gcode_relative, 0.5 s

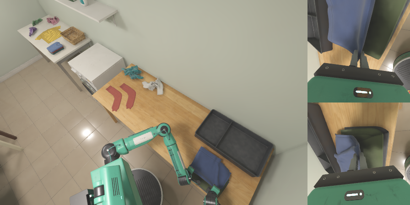R 667 -240 79, 54 24 -80, -72 -37 -59, 7. L 576 -55 82, 54 24 -81, -72 -36 -59, 8. Base. Camera 322 -135 1415, 16 51 -84, 91 -41 -8

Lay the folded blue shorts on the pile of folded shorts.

T1 G91 G1 X-12.7 Y-5.4 Z-10.1 A1.1 B-3.0 C0.0 S7.3
T2 G91 G1 X-13.2 Y-5.5 Z-10.7 A1.3 B-3.1 C-0.2 S5.5
